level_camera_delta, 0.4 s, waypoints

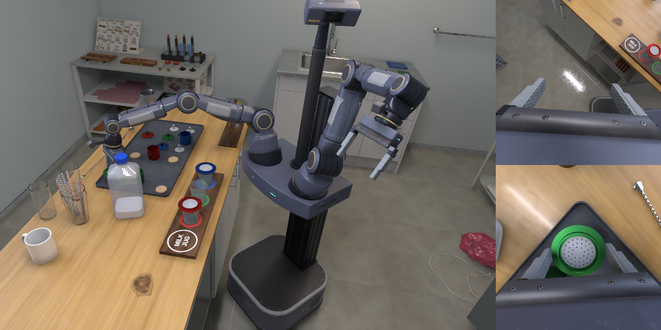R -527 932 1251, -11 99 -9, -65 0 76, 89. L 327 522 788, -47 83 -30, -54 0 84, 110. Base. Camera 992, 3 57 82, 100 -6 0

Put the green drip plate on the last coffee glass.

R509397497500500500497 L500500500500500500500 B500500500
